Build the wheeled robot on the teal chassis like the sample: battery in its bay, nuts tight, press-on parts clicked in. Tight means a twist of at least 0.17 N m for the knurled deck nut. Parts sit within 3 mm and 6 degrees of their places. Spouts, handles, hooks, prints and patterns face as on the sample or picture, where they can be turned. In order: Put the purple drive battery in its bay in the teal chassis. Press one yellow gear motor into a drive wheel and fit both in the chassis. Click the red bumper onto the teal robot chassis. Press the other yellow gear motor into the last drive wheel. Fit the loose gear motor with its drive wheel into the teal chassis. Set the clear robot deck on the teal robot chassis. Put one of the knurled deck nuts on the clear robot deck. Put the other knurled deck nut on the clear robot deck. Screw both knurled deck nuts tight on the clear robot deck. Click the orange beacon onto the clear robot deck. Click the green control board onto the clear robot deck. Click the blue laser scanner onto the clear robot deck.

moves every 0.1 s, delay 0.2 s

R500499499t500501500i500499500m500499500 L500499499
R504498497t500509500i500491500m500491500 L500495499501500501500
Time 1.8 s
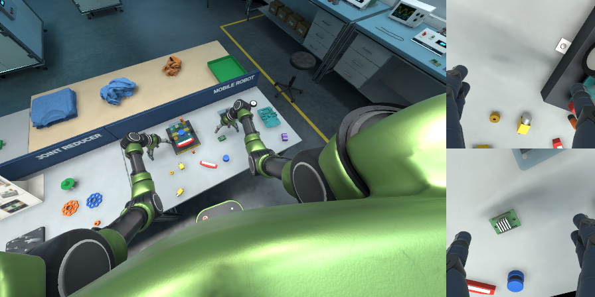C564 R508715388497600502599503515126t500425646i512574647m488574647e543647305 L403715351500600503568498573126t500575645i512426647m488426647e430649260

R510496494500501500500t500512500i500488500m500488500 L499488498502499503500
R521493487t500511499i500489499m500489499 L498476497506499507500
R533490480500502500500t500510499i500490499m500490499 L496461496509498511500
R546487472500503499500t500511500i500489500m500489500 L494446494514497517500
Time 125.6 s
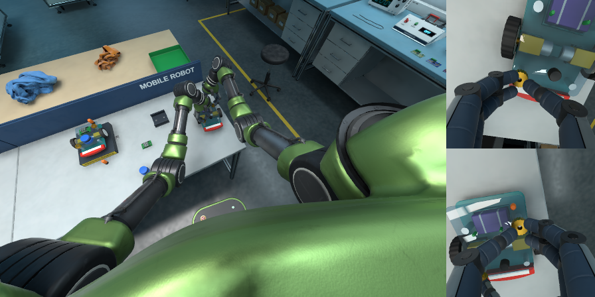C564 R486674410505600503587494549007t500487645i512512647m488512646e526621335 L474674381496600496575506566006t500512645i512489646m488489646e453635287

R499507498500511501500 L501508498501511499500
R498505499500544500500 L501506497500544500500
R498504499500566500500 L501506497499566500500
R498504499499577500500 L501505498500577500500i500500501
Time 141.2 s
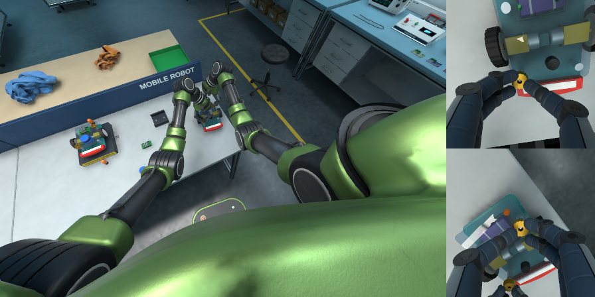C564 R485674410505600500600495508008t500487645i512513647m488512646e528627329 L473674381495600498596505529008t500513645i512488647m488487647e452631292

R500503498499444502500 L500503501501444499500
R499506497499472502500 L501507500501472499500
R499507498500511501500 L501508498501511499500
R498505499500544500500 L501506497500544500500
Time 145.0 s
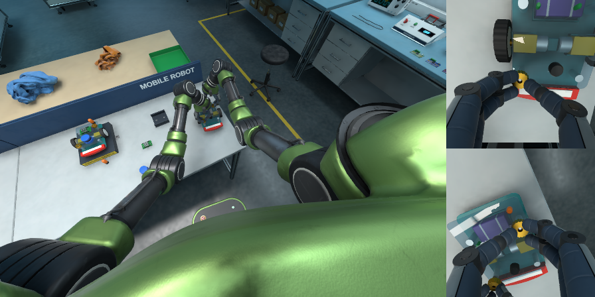C564 R485675411505600499599494487007t500487645i512511646m488512646e528630327 L473675382494600500599506508006t500513646i512489646m488491646e452628296

R499495499501491501500 L501495500499491498500m500495502
R499495497500458501500i500502501 L500495500500458499500t500500499
R500496496500435500500 L500496499500435499500m500499500
R501496496500424501500i500499500 L500497498500425499500i500501499m500501499
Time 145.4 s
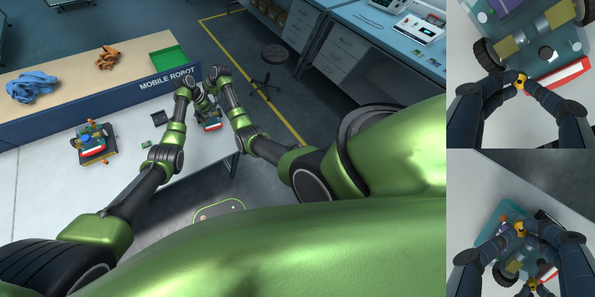C564 R485675410504600498592495461007t500487645i512512647m488512646e528632324 L474675381495600501598505482008t500513646i512488647m488487647e452626296

R501497497500420501500i500499500 L500498499501421499500m500502499
R500498498500423502500 L500500500501424499500
R500503498499444502500 L501504501502444499500t500500501
R499506498499472502500 L501507500501472499500
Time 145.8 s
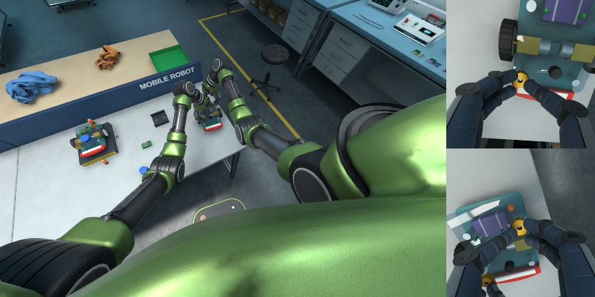C564 R486674410505600502591494540007t500487645i512512647m488512646e526621335 L473674381496600497581505558007t500513645i512489647m488488647e453635287

R499507498500511501500 L501507498501511500500
R498505499500544500500 L501505497500544500500
R498504500500567500500i500499499 L501505497500566500500
R498504501499577500500i500498499 L501505498500577499500
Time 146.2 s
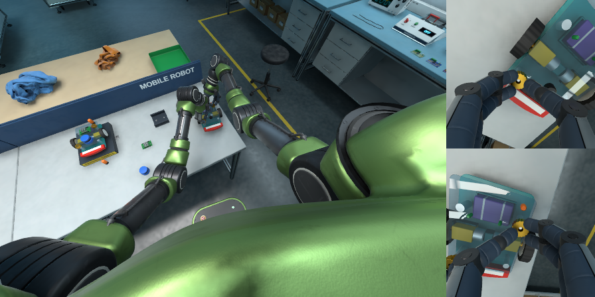C564 R486675410503600503578496562007t500488645i512513647m488512646e526619336 L474675382497600497563504577007t500513646i512489646m488489646e453636286

R499504501500581501500 L501505498499581499500i500499501
R499503501500578501500t500498501 L501504498499579498500
R499499501501558501500 L501500498499559498500m500497501
R499495501501530501500t500499502i500498499 L501496499499531497500m500497502
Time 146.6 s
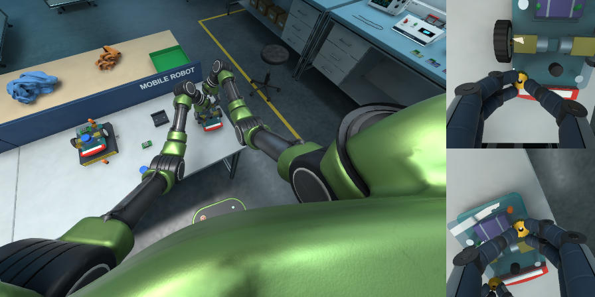C564 R485675411505600499599495487007t500488645i512513647m488512646e528630327 L474675382494600500599506508006t500513646i512489646m488490646e452628297

R499494500501491501500i500497499 L501495500500491498500
R500495498501457501500t500498501 L500495500500457499500t500500499i500498501
R500496497501435500500 L500496499500435500500i500500501
R501497496500424501500t500500499i500501500 L500497498500425499500i500501500
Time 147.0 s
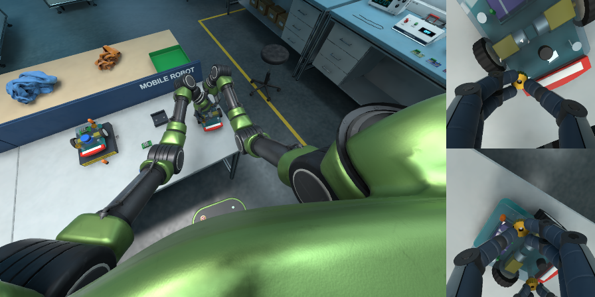C564 R485675410504600498592495461008t500487646i512511647m488512646e529632325 L474675381495600501598505482008t500513646i512488647m488488647e452626296

R500497497500421501500 L500498499501421499500i500501499m500501499
R500498497500424501500 L500499500501424499500
R500502498499444502500 L501503500501444499500t500500501
R499506498499471501500 L501507500502472499500
